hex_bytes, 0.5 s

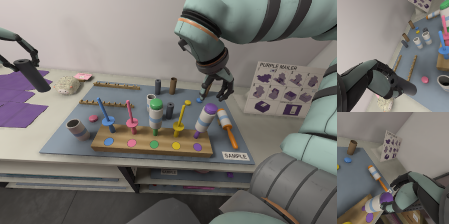R 154 210 272, 1 100 1, 98 -1 20, 44, tips 13 11 104, 18 68 105, 3 68 105. L -399 188 324, 1 100 0, -52 0 -86, 30, tips 13 -18 104, 17 -61 105, 3 -60 105. Base. Head -29 37. Camera 1304, 7 73 68, 100 -10 0

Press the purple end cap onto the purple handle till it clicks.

D2067A7EF81080841171C8008008007FF7F48008097F4800C5D6C05137F27EB802D0A7F38007FA800800800800800800800800800800800
